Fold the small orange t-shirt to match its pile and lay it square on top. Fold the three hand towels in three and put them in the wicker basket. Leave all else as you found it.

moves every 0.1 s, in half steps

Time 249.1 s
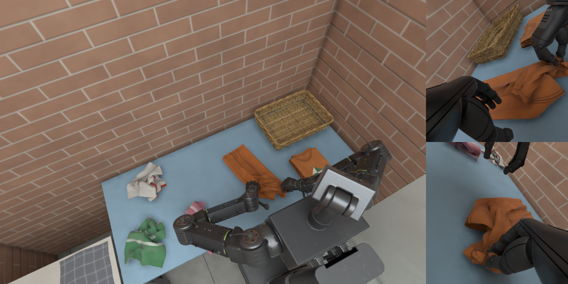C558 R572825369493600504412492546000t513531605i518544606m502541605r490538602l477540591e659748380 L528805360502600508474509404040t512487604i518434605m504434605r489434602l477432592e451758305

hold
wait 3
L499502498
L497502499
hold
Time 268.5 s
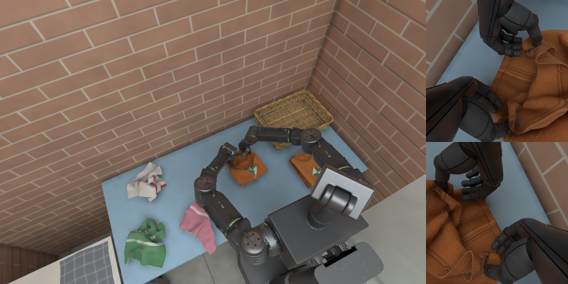C558 R524822429531593478424538553024t512521604i517558605m504557605r490555602l477557592e592745396 L500822411504593463510463408024t513479604i518442605m503443606r490445602l476443592e471744341

Rr500503500 Lt500499501r500497500
Lt500499500i500501500
Ri500499500
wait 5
R503500496
hold
hold
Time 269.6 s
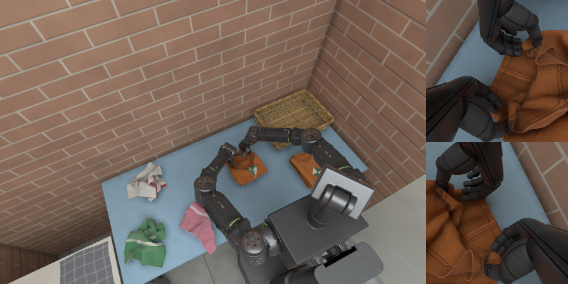C558 R524822428531593478424538553022t512522604i518557605m503557605r490557602l477558592e593745397 L500822411504593463510463408022t513478604i518443606m503443606r490443602l477442592e471744341

hold
R496502511503500501500 L493502508
R490502525504500503500 L483504519503500501500
R483498543509502509500 L468498531512502503500
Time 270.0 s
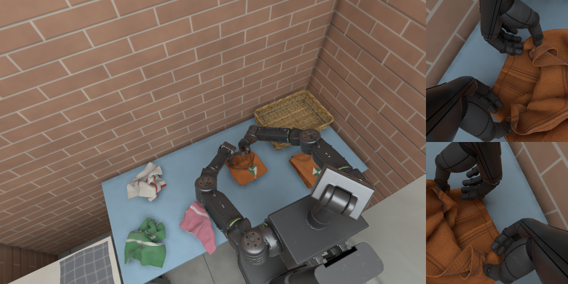C558 R523822431530593479424536553022t512522604i518557605m503557605r490557602l477558592e591746396 L498822413504593463510463408022t513478604i518443606m503443606r490443602l477442592e472745342

R481490553515506517500e483500497 L457490536521502503500
R485476549520508524500e512486507 L451476527530506503500
R492462535523510529500e540478519 L453464513535510504500
R500448513523512529500e563466526 L460456495537514503500
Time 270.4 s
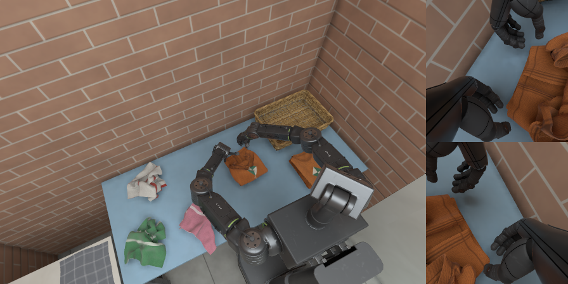C558 R520817440516598489423520560022t512522604i518557605m503556605r490557602l477558592e592744397 L490818418501598480507480402022t513478604i518443606m503443606r490443602l477442592e468744339

R508442494519512526500 L467452478534516502500
R513436476517512523500 L476450467529516500500e435472442
R517438466513510518500 L479452461522516499500
R518446463510510513500 L487460462515514499500
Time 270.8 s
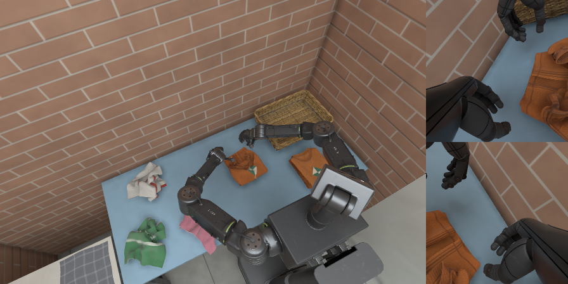C558 R522807437503600498426503567022t512522604i518557605m503556605r490557602l477558592e605738401 L485809414500600496498496400022t513478604i518443606m503443606r490443602l477442592e456739329

R517456466506508508500 L493470466511510499500
R513474476 L498482477
R507488488
hold
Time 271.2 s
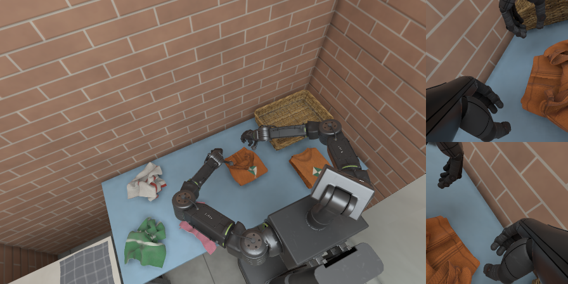C558 R523802433500600500427500569022t512522604i518557605m503556605r490557602l477558592e611736401 L485806410500600500494500400022t513478604i518443606m503443606r490443602l477442592e452737324

hold
hold
R507498501 L515496495502498499500t500502500i500498500m500498500r500498500l500498500
R516496506500498500500 L532492492506494499500
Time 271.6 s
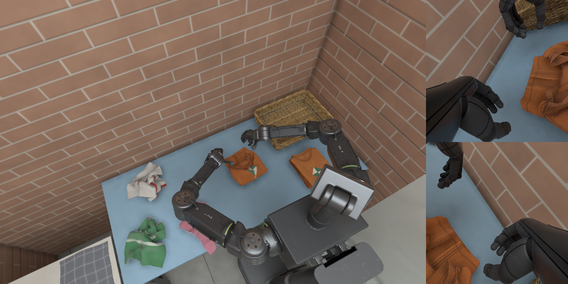C558 R524802433500600500427500569022t512522604i518557605m503556605r490557602l477558592e611736401 L486806410500600500495500400024t513479605i518442606m503442606r490442602l477441592e452737323

R526494512501496502500 L556490487511488499500l500498500
R532494516501492502500 L572490484516484501500
R534494517500492500500 L583492483518482500500
R535492519500492500500 L586496482521482501500
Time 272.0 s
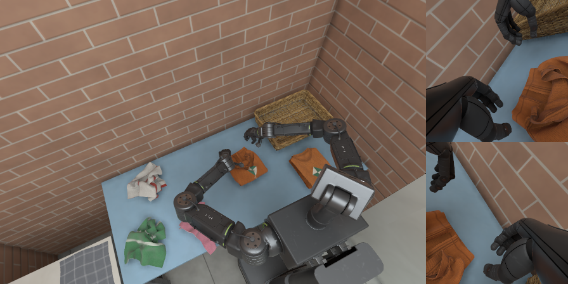C558 R529801436500600500425500566022t512522604i518557605m503556605r490557602l477558592e616735401 L497804408499600509504509400026t513480605i518441606m503441606r490441602l477440592e453741323

R532492516500492500500 L589500483522482501500e528542518
R529492515500492500500 L588504481523480502500e535546523
R526494514500490500500 L593512481526478503500e546556527
R525494515500488500500 L594522480529478504500e557566528
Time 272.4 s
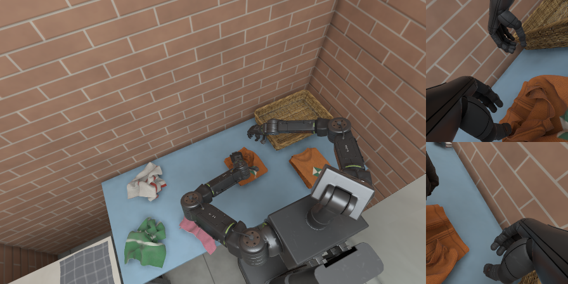C558 R534799439500600500421500562022t512522604i518557605m503556605r490557602l477558592e620733401 L512805406496597522516523404026t513480605i518441606m503441606r490441602l477440592e458750326

R521494512500490500500 L587532483526480503500e561564527
R518496509500492500500 L571540487521484503500
R513498505 L548550493
R507500501 L526556499
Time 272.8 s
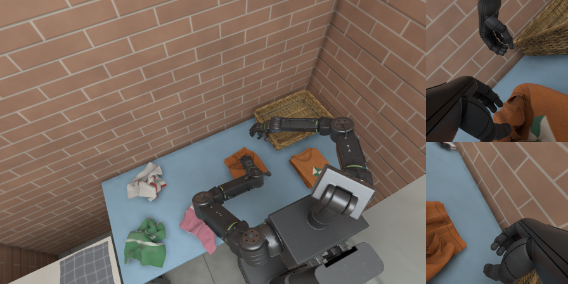C558 R537798441500600500418500558022t512522604i518557605m503556605r490557602l477558592e622732401 L524811404492594532523534409026t513480605i518441606m503441606r490441602l477440592e468760330

L511554504
R501502497 L504546503
L499530503
hold
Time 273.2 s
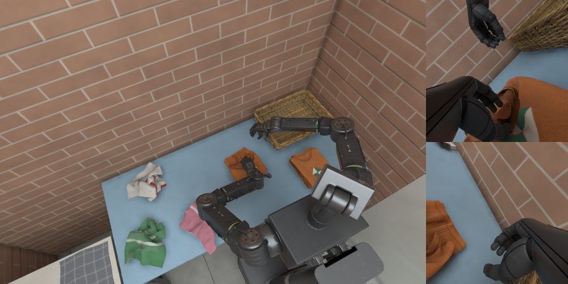C558 R537799441500600500418500558022t512522604i518557605m503556605r490557602l477558592e623732401 L525818405492594533523534409026t513480605i518441606m503441606r490441602l477440592e472765330

hold
hold
L498504496t500497500i500504500m500504500r500502500l500503500
L496508497497498499500t500494500i500506500m500506500r500505500l500505500
L495510498496498500500i500506500
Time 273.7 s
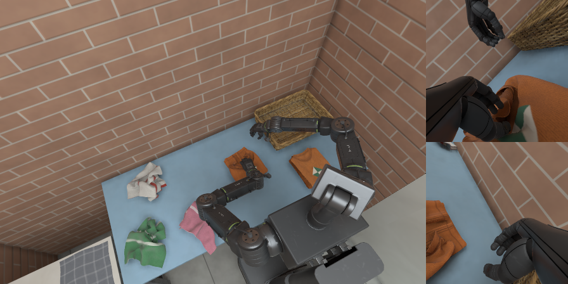C558 R537799441500600500419500558022t512522604i518557605m503556605r490557602l477558592e623732401 L524819405492594532524533409019t513477605i518445606m503445606r490444602l476443592e472765329

L496508500496498500500t500495500i500506500m500506500r500505500l500506500
L497506499t500496500i500506500m500506500r500505500l500506500
Lt500496500i500506500m500506500r500505500l500506500
L499502498t500496500i500506500m500506500r500505500l501506500
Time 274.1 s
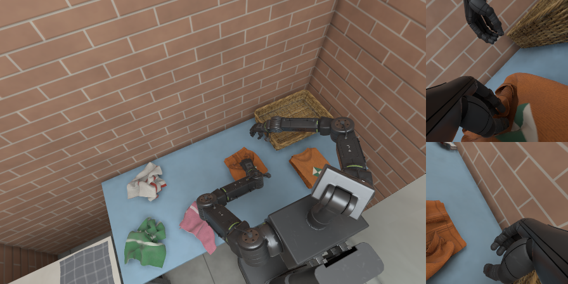C558 R537799441500600500419500558022t512522604i518557605m503556605r490557602l477558592e623732401 L524820405492595530524531408007t513472605i518452606m503452606r490450602l476450592e472765330

Lt500495500i500507500m500506500r500505500l501506500
Lt500495500i500507499m500506499r500505500l500506500
Lt500495500i500507498m500506499r500505500l500506500
Lt500494499m500506499r500505500l500506500
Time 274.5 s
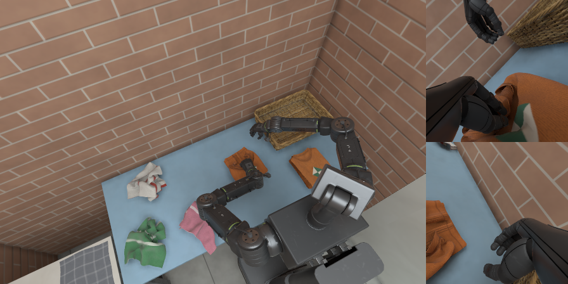C558 R537799441500600500419500558022t512522604i518557605m503556605r490557602l477558592e623732401 L524820406492595530524531408000t513470606i519457606m503458606r490456602l476457592e472765330

Lt500492499r500505500
Lt501491498i499504499m501502499r500505500
Lt502483494i498508497m501504498
Lt502477490i498511495m501507496
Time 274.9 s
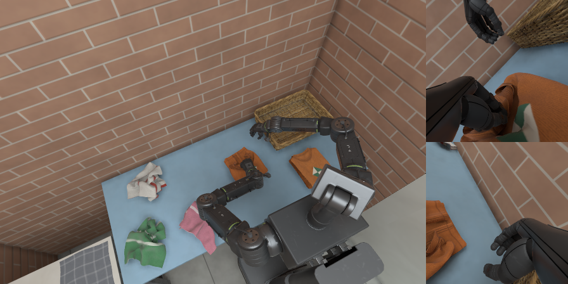C558 R537799441500600500419500558022t512522604i518557605m503556605r490557602l477558592e623732401 L524820406492595530524531408000t513465605i518459605m503459606r490461602l477460592e472765330

Lt502477490i498512495
hold
hold
Li497511495m502508496
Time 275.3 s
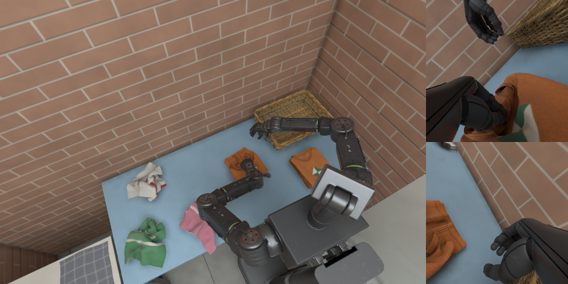C558 R537799441500600500419500558022t512522604i518557605m503556605r490557602l477558592e623732401 L524820406492595530524531408000t511463604i519462604m502459606r490461602l477460592e472765330

Lt504479490
hold
hold
hold
L494490505492500497500e492480511
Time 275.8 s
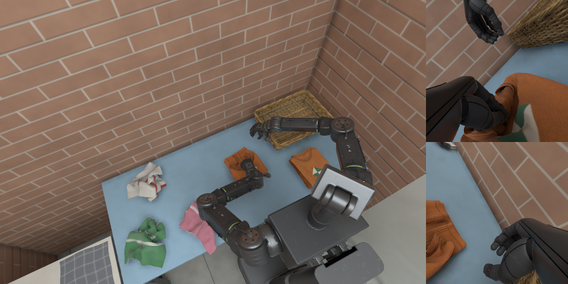C558 R537799441500600500419500558022t512522604i518557605m503556605r490557602l477558592e623732401 L524820406492595530524531408000t512463604i519461604m505458606r490461602l477460592e472765330

L484478514487500495500e488468517
L471468527477498493500e484452523
L462464538469496490500
L454470544464494488500
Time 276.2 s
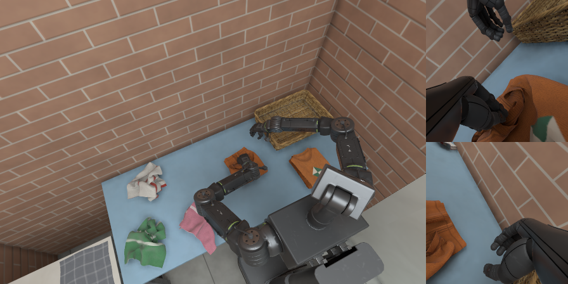C558 R537799441500600500419500558022t512522604i518557605m503556605r490557602l477558592e623732401 L519815410495599516527517405000t512463604i519462604m505458607r490462602l477460592e470759333

L451482547461494487500
L447496551459492488500
L445504552458490486500
L445512552460488486500
